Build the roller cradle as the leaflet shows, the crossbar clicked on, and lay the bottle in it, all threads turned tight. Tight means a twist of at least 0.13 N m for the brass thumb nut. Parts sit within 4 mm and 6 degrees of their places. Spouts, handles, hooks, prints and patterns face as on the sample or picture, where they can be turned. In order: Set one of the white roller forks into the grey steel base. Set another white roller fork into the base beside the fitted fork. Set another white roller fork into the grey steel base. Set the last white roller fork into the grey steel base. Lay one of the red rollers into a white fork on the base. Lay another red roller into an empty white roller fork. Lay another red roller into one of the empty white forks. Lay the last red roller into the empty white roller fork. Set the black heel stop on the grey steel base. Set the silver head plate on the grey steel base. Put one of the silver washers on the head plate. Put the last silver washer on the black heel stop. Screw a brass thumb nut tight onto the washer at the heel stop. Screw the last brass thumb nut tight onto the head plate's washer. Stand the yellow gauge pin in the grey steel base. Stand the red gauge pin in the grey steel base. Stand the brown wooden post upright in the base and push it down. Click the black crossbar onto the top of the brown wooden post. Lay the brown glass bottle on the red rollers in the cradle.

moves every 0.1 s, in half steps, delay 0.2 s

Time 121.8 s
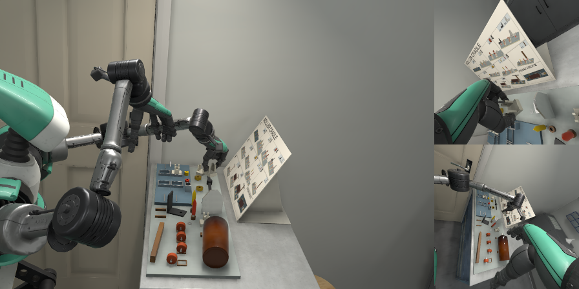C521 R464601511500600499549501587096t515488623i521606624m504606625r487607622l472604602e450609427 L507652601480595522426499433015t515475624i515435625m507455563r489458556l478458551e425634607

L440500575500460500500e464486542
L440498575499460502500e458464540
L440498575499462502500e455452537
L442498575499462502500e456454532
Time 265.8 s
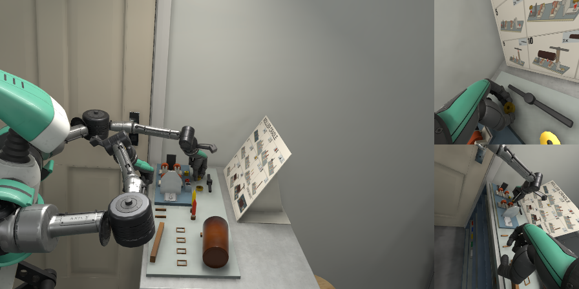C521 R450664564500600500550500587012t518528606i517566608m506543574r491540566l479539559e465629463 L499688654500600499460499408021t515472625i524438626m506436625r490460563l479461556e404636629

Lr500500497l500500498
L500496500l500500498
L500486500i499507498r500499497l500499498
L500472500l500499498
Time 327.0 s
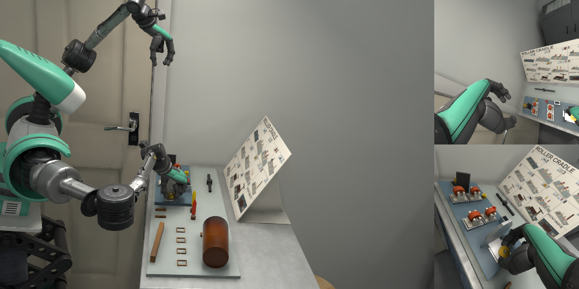C521 R477683602491599512581500558023t515528625i524565626m506566625r490540566l479539559e449641496 L458574634500600498432499426037t515479624i524427625m506427625r490460566l478461559e384579649

R498498501500536500500t502517494i499492497l501500497
R498498499500538500500t503517494i499491497m499490496r500500497
R500498500500538500500t504517495r500500497l501501498
R500498500500538500500t506518495i498491498m499489496l500500498e514492531
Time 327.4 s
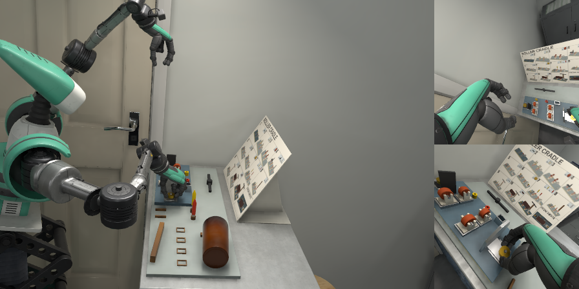C521 R476684602494599514593500538020t513530624i524564625m506565625r490540563l479539556e451641499 L458574634500600498432499426037t515479624i524427625m506427625r490460566l478461559e384579649

R500498500500538500500t507521493i498490497m500488496r500500497l500500498
R500498500499538498500t508524492i497488496m500488495l500500498
R498498499498538499500t508525491m500487495r500501497l500501498
R498498499500538500500r500501497l500501498
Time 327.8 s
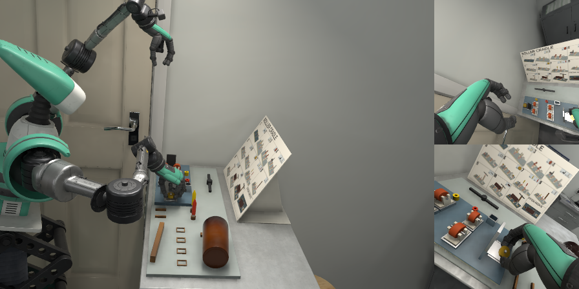C521 R477683602498599515599500512018t512530624i524564625m506563625r490540560l479539554e454640505 L458574634500600498432499426037t515479624i524427625m506427625r490460566l478461559e384579649

R500498500500536500500t509524491
R500498500500536500500
R500500500500538500500t511525491r500501499l500501499e512494541
R500500500500540500500
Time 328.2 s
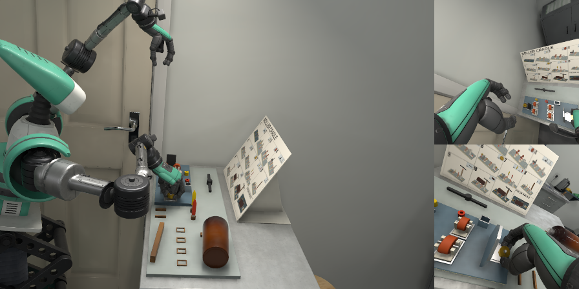C521 R476683602502599515599500486018t511531624i524563625m507564626r490541557l478540552e457641512 L457574634500600498432499426037t515479624i524427625m506427625r490460566l478461559e384579649

R500498500498538499500
R500498500498536499500t512525491r499501499e508490538
R500500500500524500500
Rt514525491m499486494
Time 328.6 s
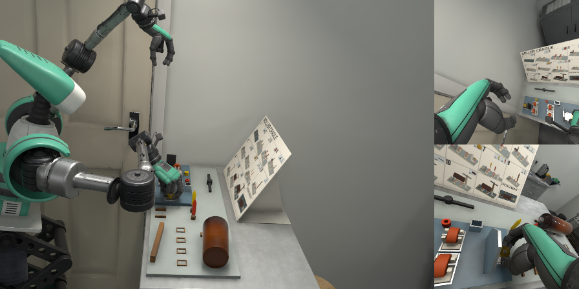C521 R476683602506599514592500460018t510531624i524563625m507564626r490542556l478541551e460639521 L458574634500600498432499426037t515479624i524427625m506427625r490460566l478461559e384579648

hold
Rt515525491
R500498500500502500500
R500498500500512500500t516525490e501486513
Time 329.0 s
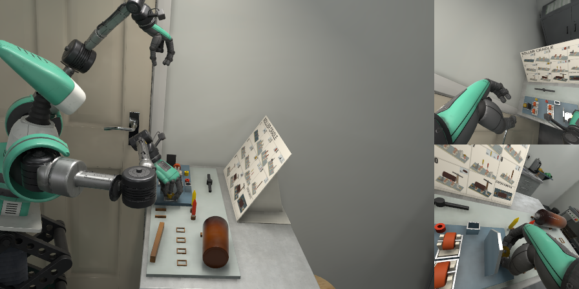C521 R476683602507599514590500457018t510531624i524563625m507564626r490542556l478541551e460639522 L457574634500600498432499426037t515479624i524427625m506427625r490460566l478461559e384579648

R500498500500522500500e502476521
R500498500500520500500t517526490
hold
R502498501
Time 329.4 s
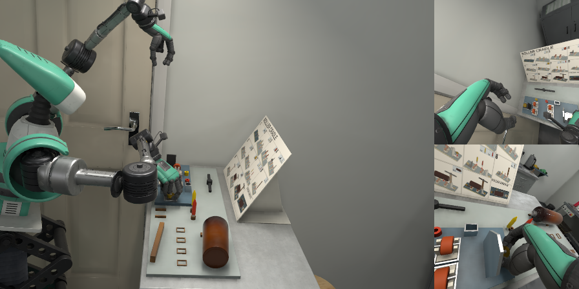C521 R476683602508599513585500448018t511531624i524563625m507564626r490542556l478541551e460636524 L457574634500600498432499426037t515479624i524427625m506427625r490460566l478461559e384580648

hold
hold
R502498501500508500500e500492508
R502498501500514500500e500488515
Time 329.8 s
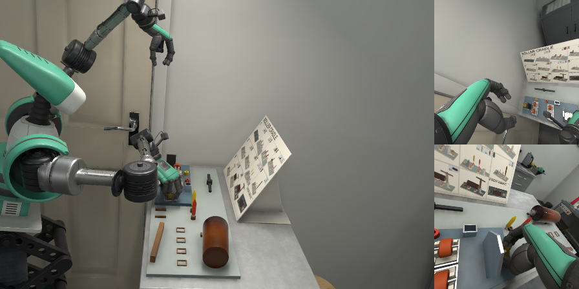C521 R476683602508599513585500447018t511530624i524563625m507564626r490542556l478541551e460636525 L457574634500600498432499426037t515479624i524427625m506427625r490460566l478461559e384580648

R502498501501512498500
hold
hold
R502498501500510500500i498488496m498485493e500490508
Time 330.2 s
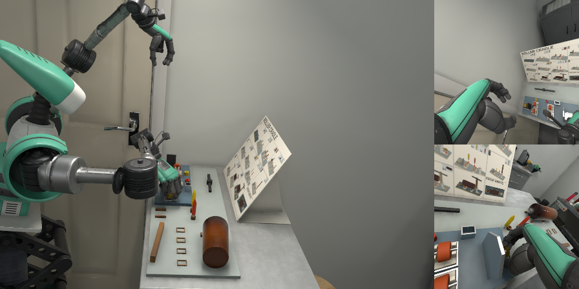C521 R476683602509599512582499443018t511530624i524563625m507564626r490542556l478541551e460635526 L457574634500600498432499426037t515479624i524427625m506427625r490460566l478461559e384579648

R502498501500516500500e500486515
hold
hold
Ri497488496m499487494
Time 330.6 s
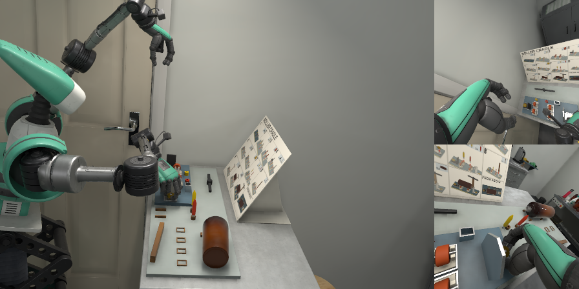C521 R476683602510599511578499438018t511530624i524563625m506563625r490542556l478541551e460633528 L457574634500600498432499426037t515479624i524427625m506427625r490460566l478461559e384579648

hold
Rt513520494i498491497m499490496
Rt505507499i499497499m500497499
Rt500499500i501500500m501500500
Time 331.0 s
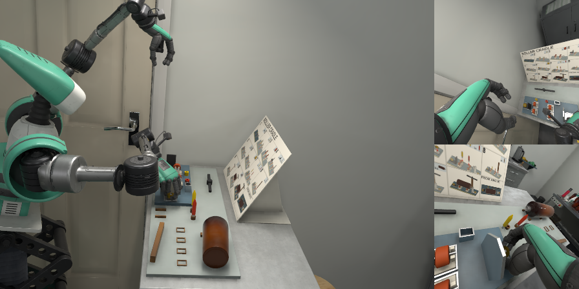C521 R476683602510599511578499438018t511530624i524563625m505563625r490542556l478541551e460633528 L457574634500600498432499426037t515479624i524427625m506427625r490460566l478461559e384579648

Rt501499500i500501500m501501500
Rt502499500i500502500m500502500
R499498502500502500500t502499500i500503500m500503500
Rt503495500i500506500m500506500r500499501l500499501
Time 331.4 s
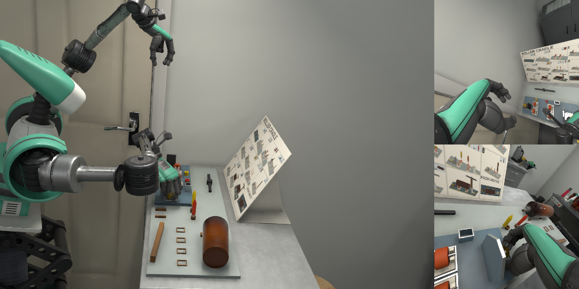C521 R477683602510599511578499437022t509527624i524564625m506565626r490542556l478541551e460633528 L458574634500600498432499426037t515479624i524427625m506427625r490460566l478461559e384579648

R500500500t504492500i500507500m500507500r501497503l501498503
Rt504493500r500498506l501498505
Rt503497500
Rt501500500r500500503
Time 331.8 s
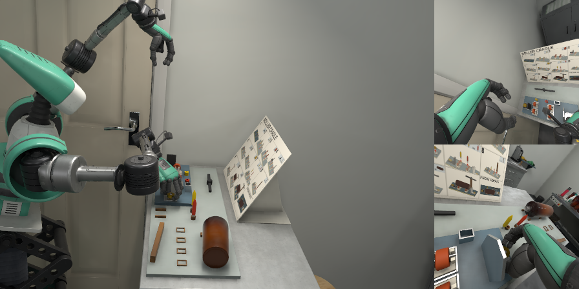C521 R477683602510599511577499437036t513520624i524571625m506572626r490540559l479539554e460633528 L458574634500600498432499426037t515479624i524427625m506427625r490460566l478461559e384579648

Ri499501500r500500502l500500502
Rr500500502
Rr500500502l500500502
Rr500500502
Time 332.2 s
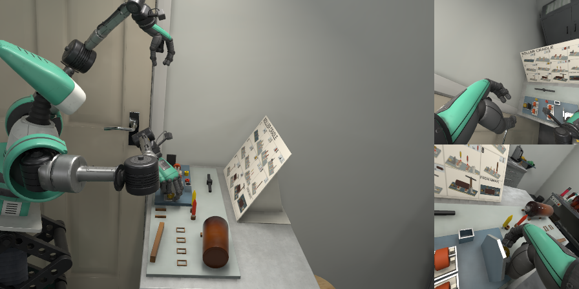C521 R477683602510599511577499437038t515520624i524573625m506572626r490540563l478539557e460633528 L458574634500600498432499426037t515479624i524427625m506427625r490460566l478461559e384579648

R500498500r500500502l501500502
R500488500e498488499
R500474500e496474499
R499450502e492450498
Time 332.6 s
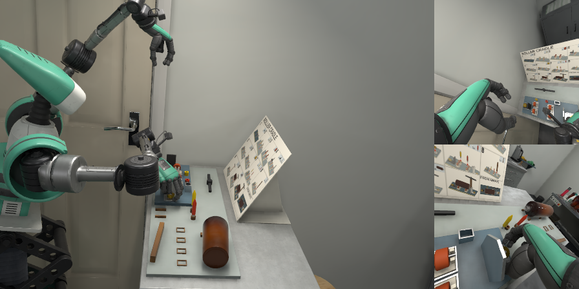C521 R477683602510599511577499437038t515520624i523573625m506572626r490540566l479539559e460632528 L458574634500600498432499426037t515479624i524427625m506427625r490460566l478461559e384579649

R498430501e486430498
R498418499e480422497 Le499500502
R498420499e476426496
R498442499e480446497
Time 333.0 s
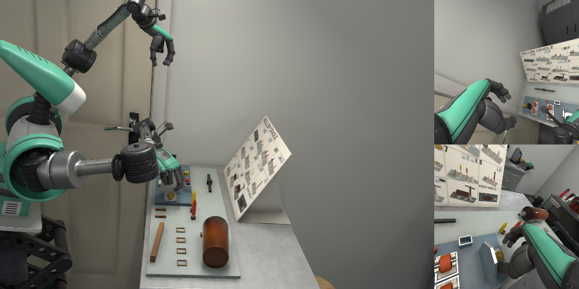C521 R477669602510599511577499437038t515520624i523573625m506572626r490540566l479539559e457619528 L458574634500600498432499426037t515479624i524427625m506427625r490460566l478461559e384579649

R499462502e485464500
R499482502
hold
hold
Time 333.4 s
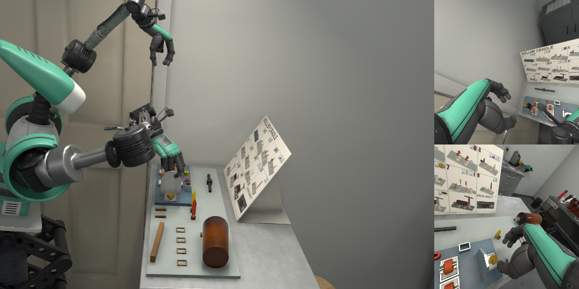C521 R476661602510599511577499437038t515520624i523573625m506572626r490540566l479539559e454611528 L458574634500600498432499426037t515479624i524427625m506427625r490460566l478461559e384579649

hold
Ri500502501
Rt500493502i499510502m500491495
Rt500481502i496521502m499475477
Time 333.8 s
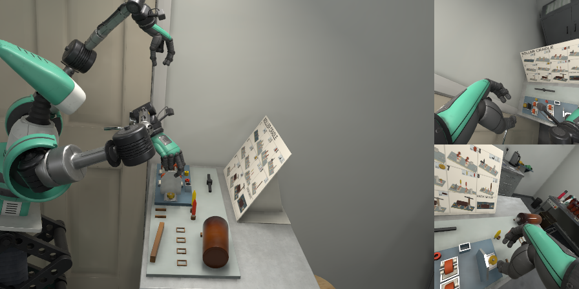C521 R476661602510599511577499437038t515520624i523573625m506572626r490540566l479539559e454611528 L458574634500600498432499426037t515479624i524427625m506427625r490460566l478461559e384579649

Rt500473500i493525499m500474462
Rt501476497i494521496m501483459
Ri496512497m501494475
Rm500500488
